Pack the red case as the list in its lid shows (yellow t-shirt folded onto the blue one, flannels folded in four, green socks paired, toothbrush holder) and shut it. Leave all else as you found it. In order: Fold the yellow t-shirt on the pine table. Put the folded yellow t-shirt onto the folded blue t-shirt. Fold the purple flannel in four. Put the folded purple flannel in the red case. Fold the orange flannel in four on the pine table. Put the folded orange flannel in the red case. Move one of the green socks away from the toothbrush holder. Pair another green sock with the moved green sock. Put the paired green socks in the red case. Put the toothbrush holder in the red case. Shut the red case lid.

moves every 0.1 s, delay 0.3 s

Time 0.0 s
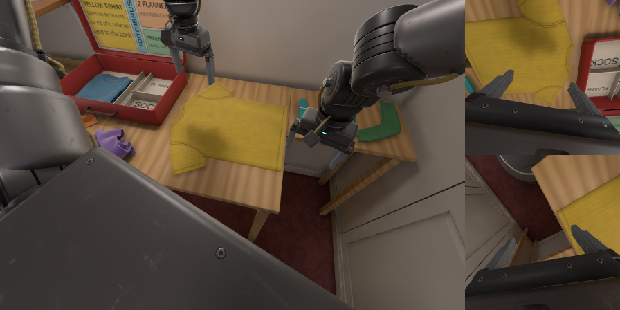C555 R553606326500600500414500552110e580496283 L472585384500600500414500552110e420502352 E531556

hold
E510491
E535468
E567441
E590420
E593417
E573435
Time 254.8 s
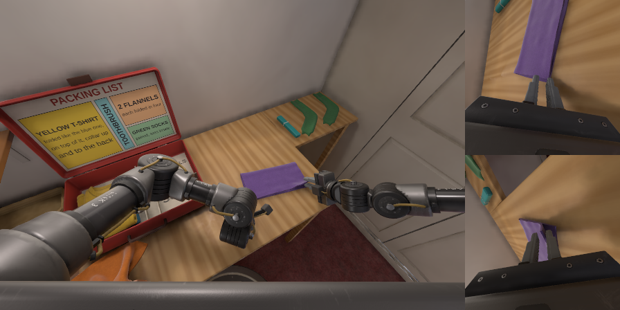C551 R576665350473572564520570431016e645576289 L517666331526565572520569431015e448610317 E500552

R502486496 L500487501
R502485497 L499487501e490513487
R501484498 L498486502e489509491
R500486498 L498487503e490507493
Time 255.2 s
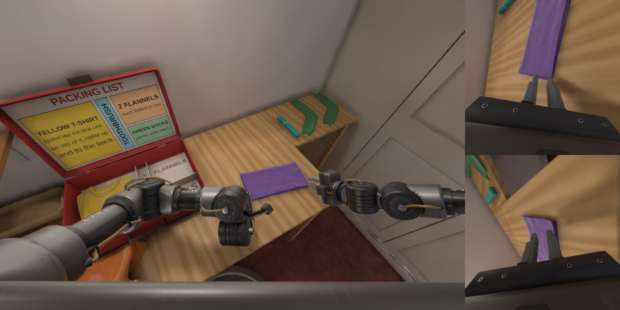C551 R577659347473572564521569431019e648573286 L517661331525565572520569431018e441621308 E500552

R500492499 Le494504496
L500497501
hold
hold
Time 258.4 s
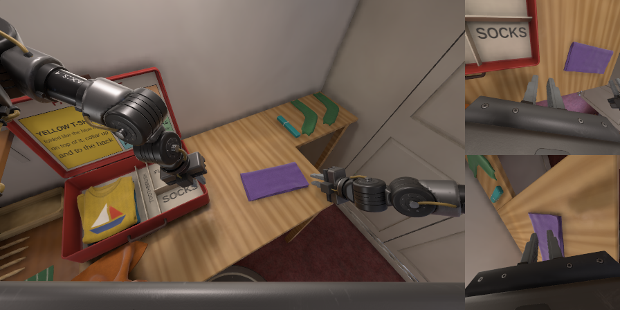C551 R577654347473572564521569431019e650570284 L474627327524596514593473524018e404532330 E500552

L500500500
hold
hold
R493495500498495497504
R486490501497491494506
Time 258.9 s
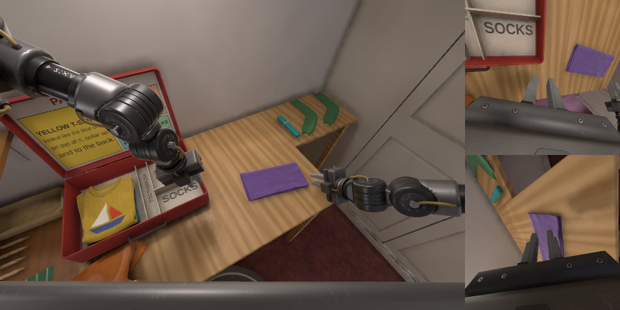C551 R577654347473572564521569431019e650570284 L473627326523597512593475527018e404531329 E500552

R483487502496490493500
R483488501495490493500
R483489501495489492500
R483491501495489492504
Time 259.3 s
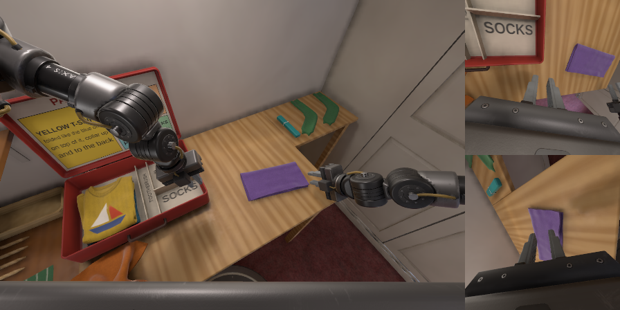C551 R573651347471576559532565431025e648566289 L473627326523597512593475527018e404531329 E500552

R483493501495490493500
R482494501495490493500e479482530
R482494501495490492500
R482495501496490492504
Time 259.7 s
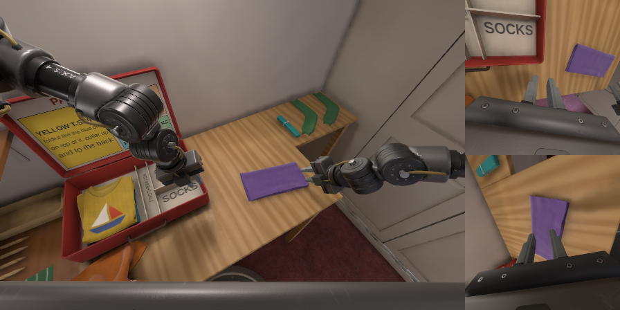C551 R566647347471582549549557433029e642560299 L473627326523597512593475527018e404531329 E500552

R482497500496490492500
R482497500495489492500
R481497500495489493500
R480498500495489493504
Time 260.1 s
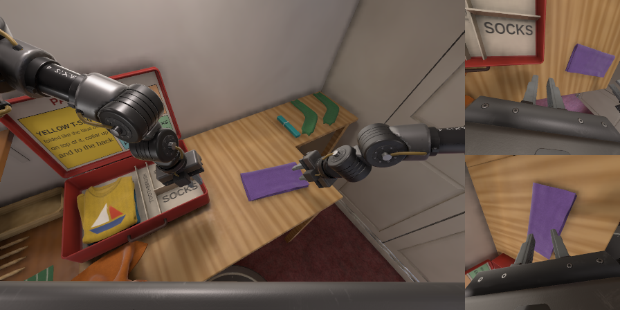C551 R559645348474588540564546439033e632553311 L473627326523597512593475527018e404531329 E500552

R480501500496488492500
R478502501496486492500
R476504500496485492500e461491523
R473505500496485492500
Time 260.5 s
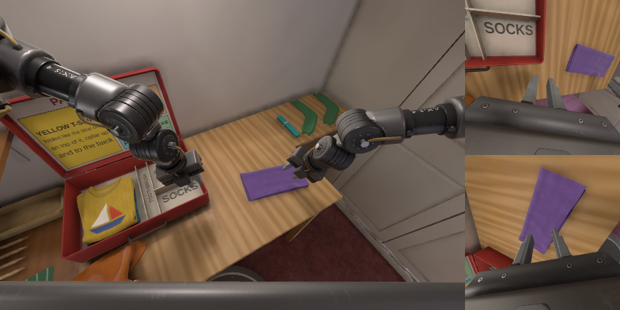C551 R550644348478593530578535448037e619549321 L473627326523597512593475527018e404531329 E500552

R472507500497485492500
R471508500497485492504
R472510499496485492500
R472511499496485492505
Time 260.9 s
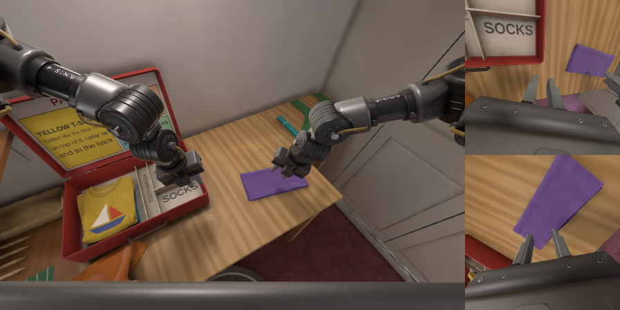C551 R540647348484597521591523465037e603547330 L473627326523597512593475527018e404531329 E500552

R473512499496485492500
R473512499496484492500
R476512499497484492500
R478512500497485492500
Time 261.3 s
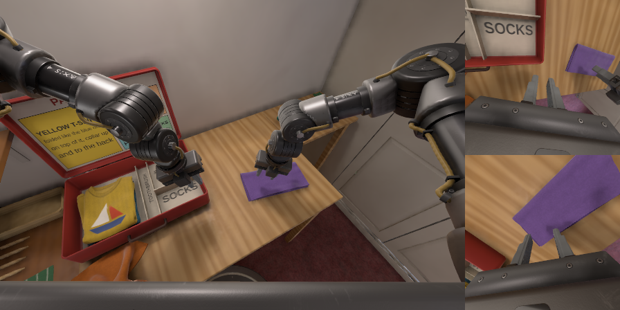C551 R528651348492599512598510485043e584548336 L473627326523597512593475527018e404531329 E500552

R481512500497485492500
R485513500497485492504
R489513499496485492500e464504500
R493511500497486492500
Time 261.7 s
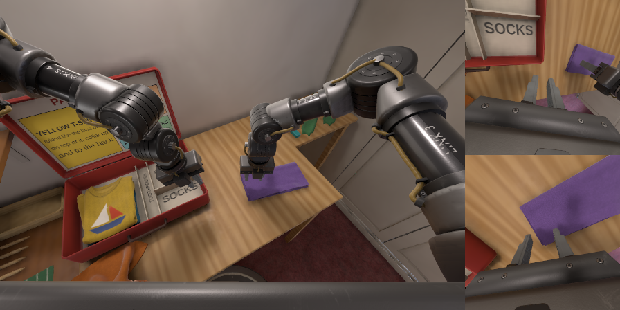C551 R519657348501600507600498507043e567551337 L473627326523597512593475527018e404531329 E500552

R497510500498491495500
R500511499
R501512500
R500513500
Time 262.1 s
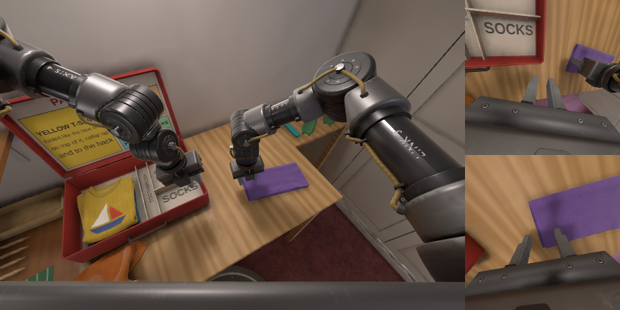C551 R516662347511599503596489526047e554553337 L473627326523597512593474527018e404531329 E500552

R500512500
R500511500e500513500
R500510500e501514500
R500509500e504513499
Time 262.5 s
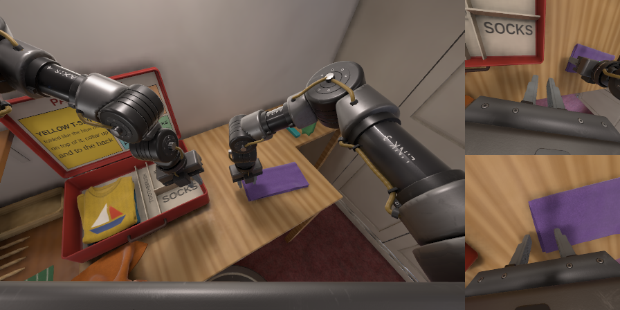C551 R515667347511599503596489526047e553557336 L473627326523597512593475527018e404531329 E500552

R500507500e503512499
R500506500e503511499
R500505500e504510499
R500504500e504508499
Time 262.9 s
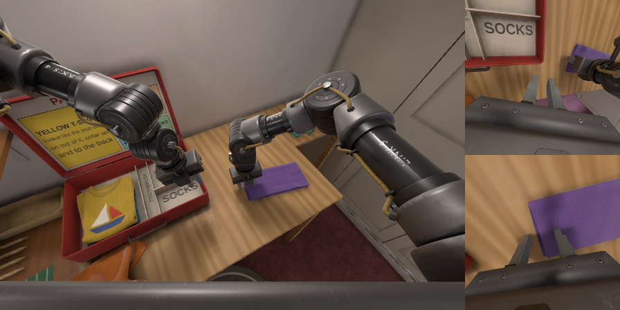C551 R515671347511599503596489526047e554563336 L473627326523597512593474527018e404531329 E500552

Re501505500
hold
hold
hold
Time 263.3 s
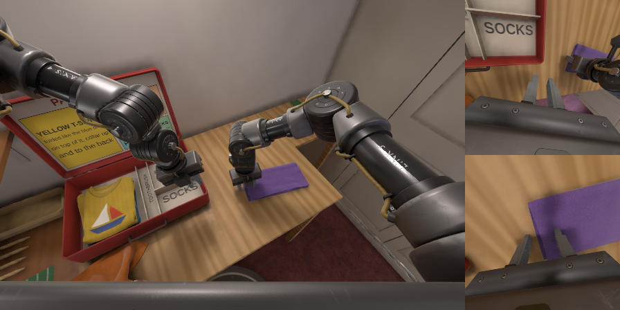C551 R515672347511599503596489526047e555566336 L473627327523597512593474527018e404531329 E500552

R502501500500500499495
R503501501500500499490 L500500500
R503501501501500498500
R503501501501500498494
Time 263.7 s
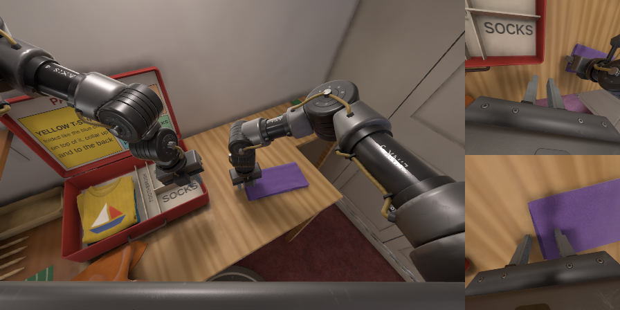C551 R516672348511599503596488526047e555565336 L473627326523597512593474527018e404531329 E500552

R503501501501500498500
R503501501501500497494
R503501501501500497500
R503501500500500497495
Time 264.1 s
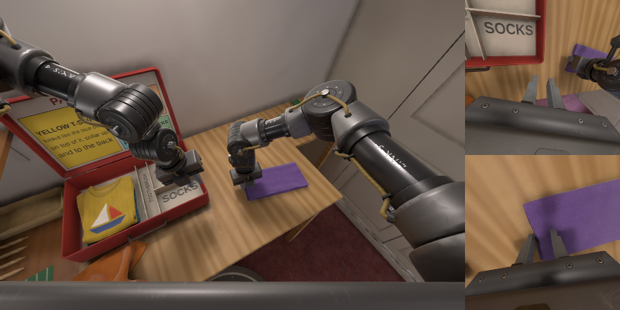C551 R517672348514599504595485526031e554565336 L473627327523597512593474527018e404531329 E500552

R504501500500500498500
R503500500500500499495
R503500501500500502500
R503500501499500504495
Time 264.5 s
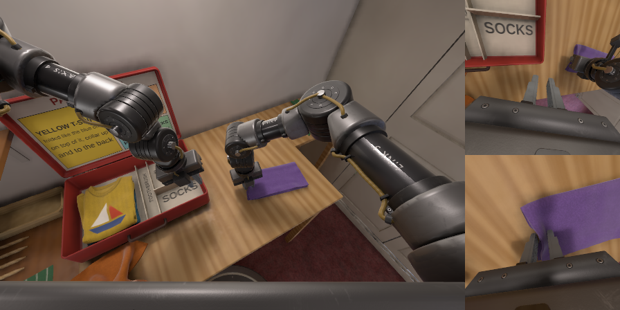C551 R518672348518598505595481526020e552565336 L473627327523597512593474527018e404531329 E500552

R504500501498500505500
R503500500498500506494
R503500501498500507494
R503501501498500507500
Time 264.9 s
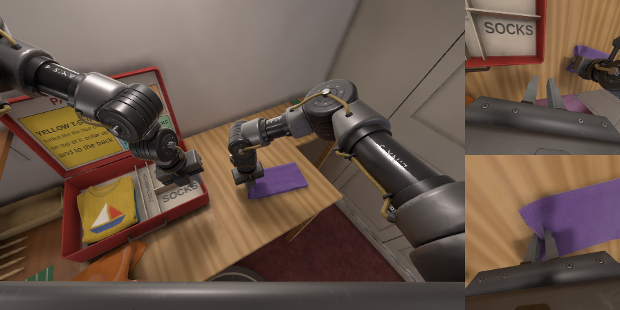C551 R519671349514599504596485526012e556565336 L473627327523597512593474527018e404531329 E500552

R503501500499500505500
hold
hold
hold
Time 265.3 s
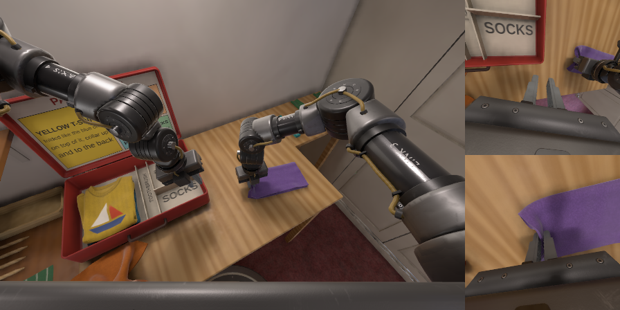C551 R520671349506600502596494526008e564565337 L473627327523597512593474527018e404531329 E500552

hold
hold
hold
R501496500
R502490501500500498500
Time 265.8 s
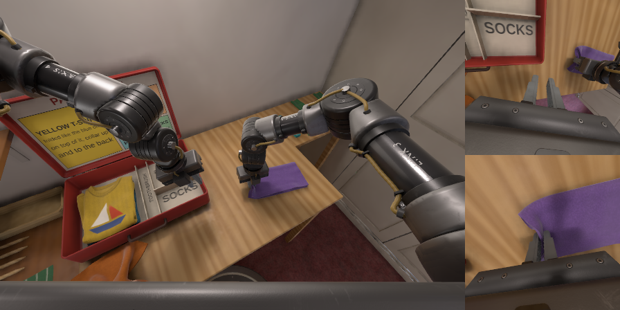C551 R520671349505600502596494526008e564565337 L473627327523597512593474527018e404531329 E500552

R503486501
R504484501500499498500
R506484502500499498500
R507484502500500498500
R508484502
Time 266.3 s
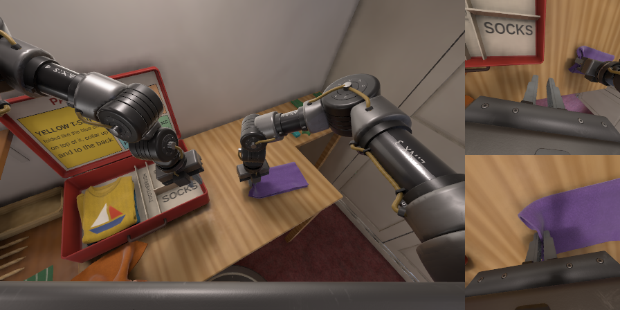C551 R521667349507600502596493526007e565561337 L473627326523597512593475527018e404531329 E500552

R510483503500500501500
R513482504499500503500
R515483504499500503500
R517485504499500503500
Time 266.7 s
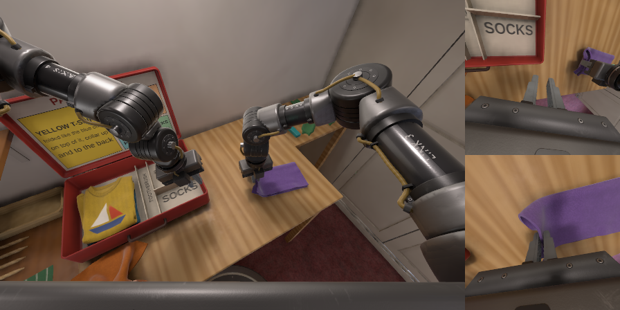C551 R524660350509600502596491526007e568555337 L473627326523597512593474527018e404531329 E500552

R517487504499500504500
R517488505498500506500
R518490505498500508500
R520492504497500509500
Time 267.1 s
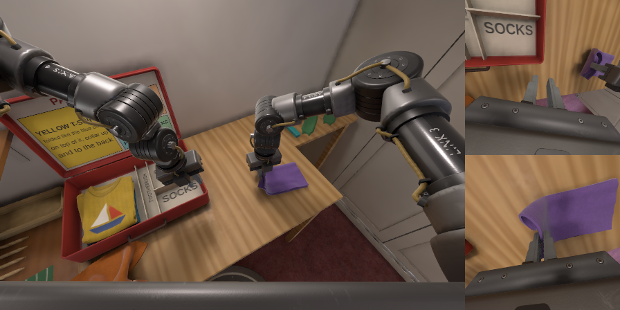C551 R531653352504600501596496526007e579550337 L473627326523597512593474527018e404531329 E500552

R520493505497500509500
R520494506498500509500
R519496506498500510500
R520499505497500511500
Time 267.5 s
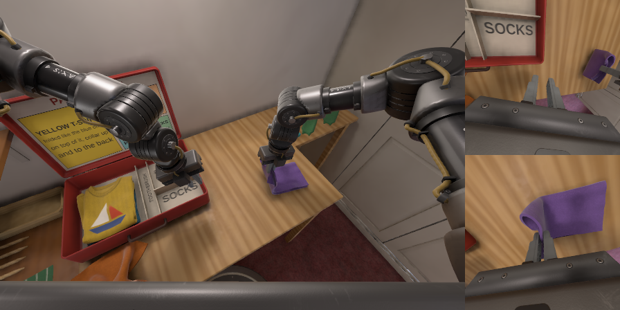C551 R539649354493600497596507526007e593549333 L473627326523597512593474527018e404531329 E500552

R521502505497500512500e532505486
R521505505497500512500
R521507506496500513500
R520508505496500513500
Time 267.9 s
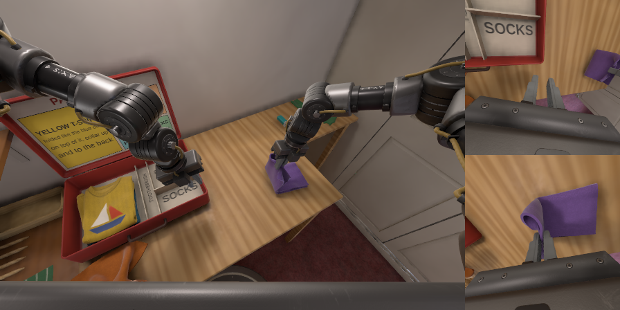C551 R547648356479597494594522526007e607550328 L473627327523597512593474527018e404531329 E500552

R519508505497500513500
R517509504497500512500
R516511504497500511500
R515512504497501511500
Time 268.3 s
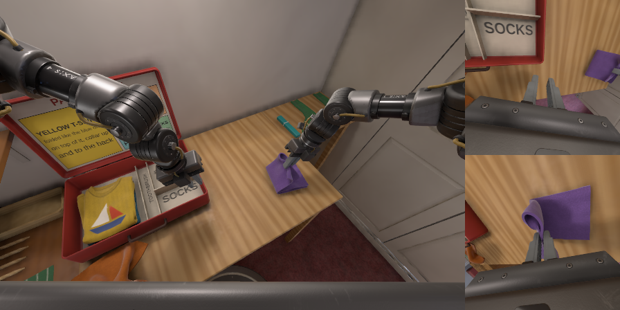C551 R555652359462592489588540524007e617556323 L473627326523597512593474527018e404531329 E500552

R513514504497501511500
R512514503497500511500
R511513502498500511500
R508512502499500508500
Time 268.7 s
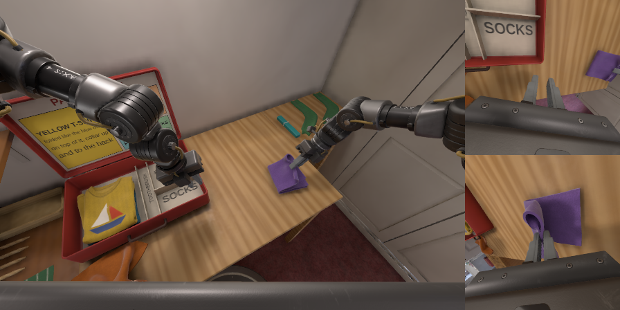C551 R562656360447584485581555522007e620563320 L473627326523597512593474527018e404531329 E500552

R507511502499500505500
R505510502499500504500
R505509501499500504500
R503509500499500504500
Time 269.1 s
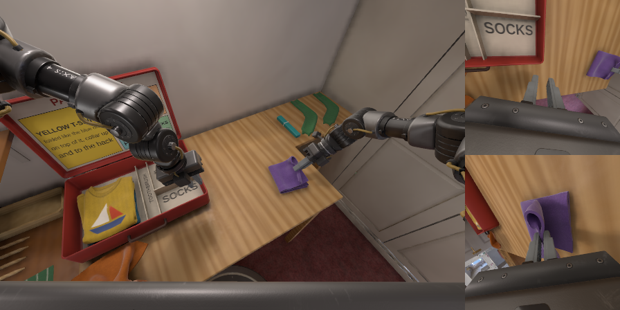C551 R566662361437576483573565520007e619570320 L473627326523597512593475527018e404531329 E500552

R503507500499500504500
R502504500
hold
R499500500
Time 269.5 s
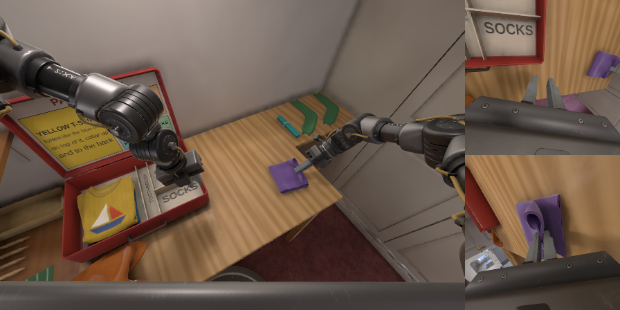C551 R568666362433572482569570519007e617574320 L473627326523597512593475527018e404531329 E500552

hold
hold
hold
R500500500500500499503
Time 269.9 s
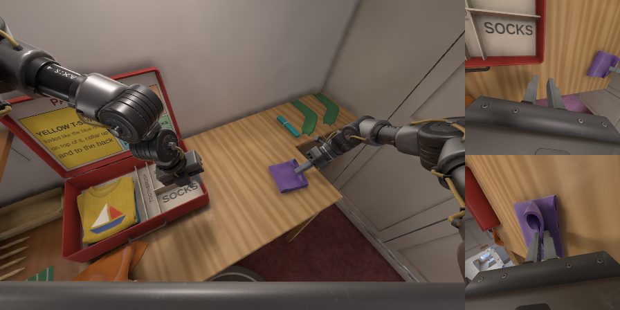C551 R568666362432571481568571519007e616575320 L473627326523597512593475527018e404531329 E500552

hold
R500499500500500499505
R501500500500501498500
R502500500501501497500
R503500500502500495500
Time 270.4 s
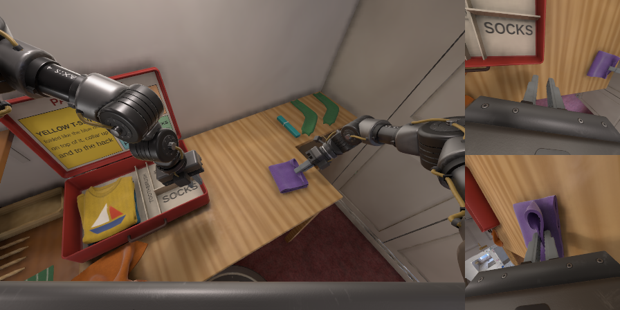C551 R568666362433572481569570519015e616574320 L473627326523597512593475527018e404531329 E500552

R504500501502500491500
R505501501503500489500
R506501502503500488500
R507502501503500488500
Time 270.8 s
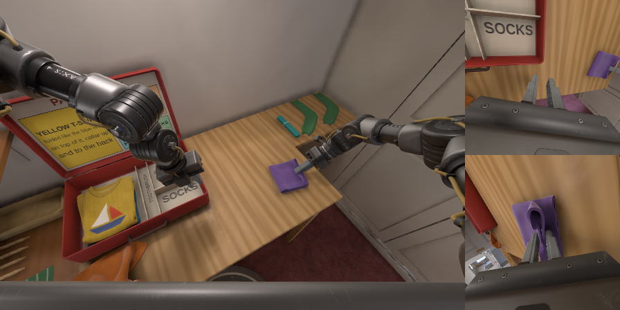C551 R569666362437576483573565520015e617572320 L473627326523597512593475527018e404531329 E500552

R507502502503500488500
R508502502503500488500
R507501503503500489500
R508502502503500489500
